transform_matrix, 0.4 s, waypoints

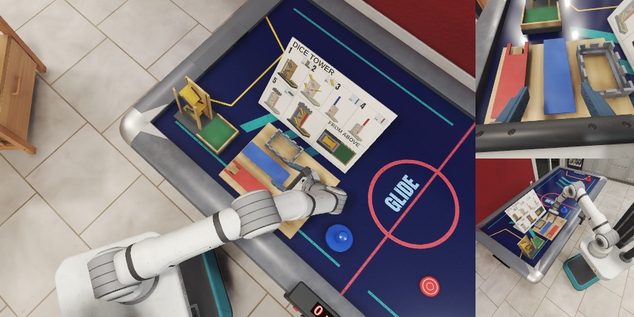R 233 -547 830, 68 39 -61, 49 -87 -1, 78. Base. Camera -57 -289 2103, 29 -10 -95, -31 -95 0
matrix: 0.535 0.494 0.685 0.233 0.299 -0.869 0.393 -0.547 0.790 -0.006 -0.613 0.830; gripper: 0.078
base: 0.000 0.000 0.000

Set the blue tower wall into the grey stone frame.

matrix: 0.499 0.495 0.711 0.206 0.281 -0.869 0.408 -0.566 0.820 -0.004 -0.573 0.817
base: 0.000 0.000 -0.001
